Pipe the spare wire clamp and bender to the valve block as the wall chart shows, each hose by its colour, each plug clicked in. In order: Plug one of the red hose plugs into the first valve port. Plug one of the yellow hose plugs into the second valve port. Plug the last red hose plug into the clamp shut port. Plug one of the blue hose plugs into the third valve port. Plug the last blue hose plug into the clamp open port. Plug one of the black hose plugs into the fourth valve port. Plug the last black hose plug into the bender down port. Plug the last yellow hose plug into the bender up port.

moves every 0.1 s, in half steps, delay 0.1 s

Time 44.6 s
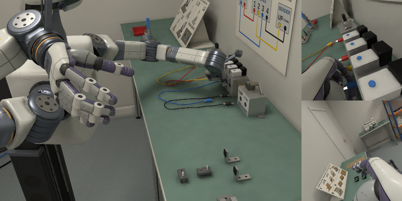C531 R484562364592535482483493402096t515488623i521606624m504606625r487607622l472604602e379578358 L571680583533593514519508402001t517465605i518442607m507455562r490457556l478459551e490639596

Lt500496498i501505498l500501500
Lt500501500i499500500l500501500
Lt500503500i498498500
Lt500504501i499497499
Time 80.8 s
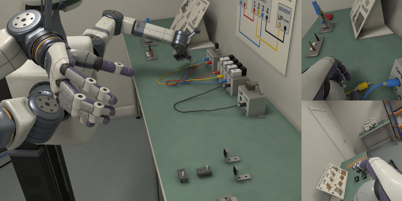C531 R484562364592535482483493402096t515488623i521606624m504606625r487607622l472604602e380579358 L540677645542589517536500407012t517472606i517433608m506457574r490460566l478460559e450612619

L523538520494494514500
L518538518495496512500
L510530512498496507500
L504524505
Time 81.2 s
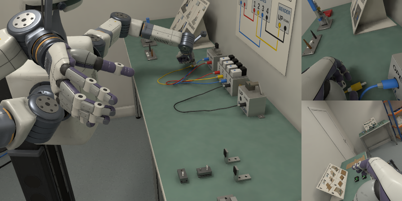C531 R484562364592535482483493402096t515488623i521606624m504606625r487607622l472604602e379579358 L544685649533593514540500408012t517472606i517433608m506457574r490460566l478460559e460615617

L502520499500500500500
L500514500
hold
hold
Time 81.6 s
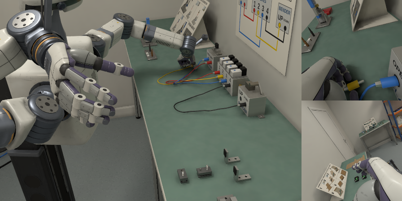C531 R484562364592535482483493402096t515488623i521606624m504606625r487607622l472604602e379579358 L544688649533593514540500409012t518472606i517433608m506457574r490460566l478460559e461616617

Lt499495500i500505500
hold
hold
Li501505500
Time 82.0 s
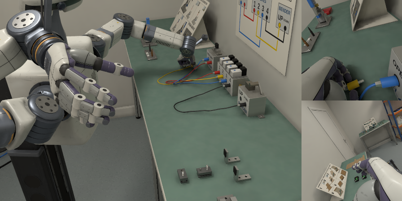C531 R484562364592535482483493402096t515488623i521606624m504606625r487607622l472604602e379579358 L544688649533593514540500409008t518470606i518436608m506457574r490460566l478460559e461616617

Li501505500
Lt500498500i501505500
Lt499497500
Lt500492496i501508496m500500499r500500499l501500499
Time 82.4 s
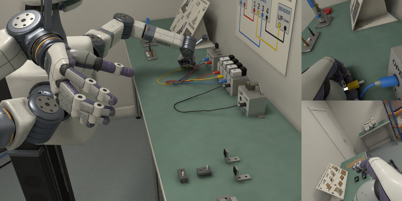C531 R484562364592535482483493402096t515488623i521606624m504606625r487607622l472604602e379579358 L544688649533593514540500409005t518469607i519441608m506457574r490460566l478460559e461616617

L498496501t501484491i503515490m500500497r500500497l500500498
L498484501t502478486i504521485l501500497
L500458500498504499500t502480489i504519488m500500497r500500497
L499430496495506497500t501485493i503515492m500500497r500500497l501499498
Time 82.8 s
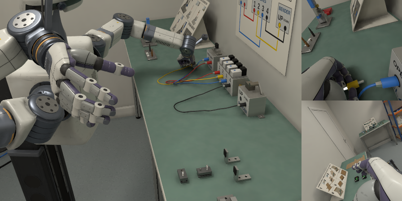C531 R484562364592535482483493402096t515488623i521606624m504606625r487607622l472604602e379579358 L544686649533593514540500408001t518466605i519443607m506457571r490460563l479460557e459615618

L501424475495506497500t501490496i502511495m500500497r500500497l500500498
L511442438495506497500t501491496i502510495m500500497r500500497l500500498
L522468408495508497500t502488494i502513493m500500497r500500497l500500498
L524488394496508499500t502486492i501515491m500500497l500499498
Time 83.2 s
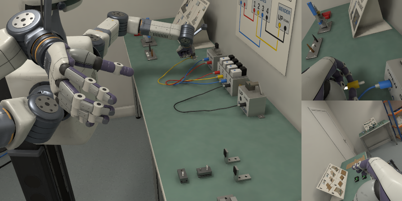C531 R484561364592535482483493402096t515488623i521606624m504606625r487607622l472604602e379579358 L545673641535593509536496407002t517466606i520442608m506456568r490460560l479460554e456613618

L525498390496508499500t502484490i502517489m500500497r500499498l500499498e534502494
L525502390496506499500t502482489i504518488m500500497r500499498l500499498e541502492
L525500390495506497500t503480488i504520487m500499498e545502489
L524500388495506497500t502484491i503516490m500499498r500499498e548504485
